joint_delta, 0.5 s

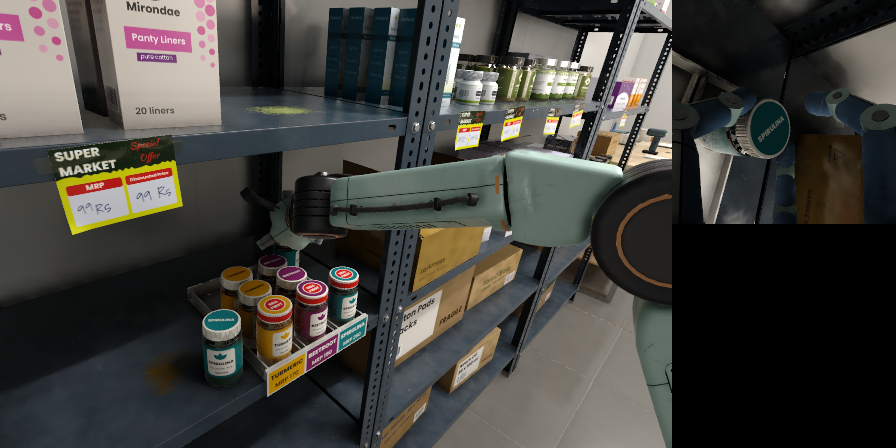R joints -19 9 87 -70 36 142, 690 74 984, 82 -27 -50, -3 -90 43, 48, tips 0 -34 147, 24 14 145, -29 19 147. Torso joints 19. Base. Camera 104 416 1295, 72 -57 -40, -59 -80 8

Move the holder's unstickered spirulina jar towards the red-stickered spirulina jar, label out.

R430557411494757606483t500508498i497499500m507493497 B500500500
